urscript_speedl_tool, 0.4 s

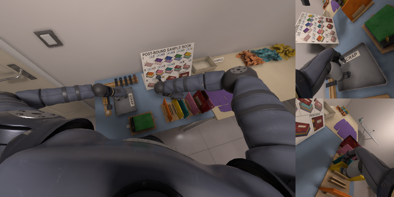R 197 629 325, 16 99 -5, 95 -14 26, 16, tips 15 31 124, 23 62 125, 6 62 125, -10 40 66, -21 39 59. L -188 646 328, -16 98 11, -90 -10 -43, 20, tips 15 -22 125, 15 -72 125, 7 -43 74, -10 -40 66, -21 -39 59. Base. Head 13 63. Camera 736, 0 89 45, 100 0 0

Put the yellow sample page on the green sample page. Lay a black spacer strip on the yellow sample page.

speedl(in_tool([0.000, 0.000, 0.000, 0.00, 0.00, 0.00]), a=5) # right
rq_move(210) # right
set_thumb([0.000, 0.000, 0.000]) # right
set_index([0.000, 0.000, 0.000]) # right
set_middle([0.000, 0.000, 0.000]) # right
set_ring([0.000, 0.000, 0.000]) # right
set_little([0.000, 0.000, 0.000]) # right
speedl(in_tool([-0.222, -0.003, 0.062, -0.07, -0.02, 0.03]), a=5) # left
rq_move(202) # left
set_thumb([0.000, 0.000, 0.000]) # left
set_index([0.000, 0.000, 0.000]) # left
set_middle([0.000, 0.000, 0.000]) # left
set_ring([0.000, 0.000, 0.000]) # left
set_little([0.000, 0.000, 0.000]) # left
set_base([0.000, 0.000, 0.000])
set_head([0.00, 0.00])
